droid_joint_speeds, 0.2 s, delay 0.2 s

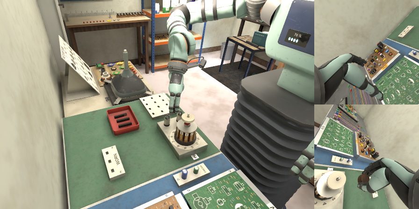R joints 55 59 -63 116 75 -58 37, 441 -121 187, 1 0 -100, 65 76 0, 21, tips 13 21 104, 20 55 105, 5 56 106. L joints 54 83 -44 139 88 -95 100, 397 244 317, 0 0 -100, -100 0 0, 81, tips 13 10 103, 18 -89 104, 3 -90 105. Torso joints 329. Base. Camera 715 301 562, -36 -72 -59, -90 43 2

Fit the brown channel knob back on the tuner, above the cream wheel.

[-0.16, -0.04, -0.04, 0.17, -0.28, -0.07, 0.21, 0.91, 0.000, 0.000, 0.000, 0.000, 0.000, 0.000, 0.000, 0.000, 0.000, 0.00, 0.00, 0.00, 0.00, 0.00, 0.00, 0.00, 0.00, 0.000, 0.000, 0.000, 0.000, 0.000, 0.000, 0.000, 0.000, 0.000, 0.000, 0.000, 0.000, 0.00]
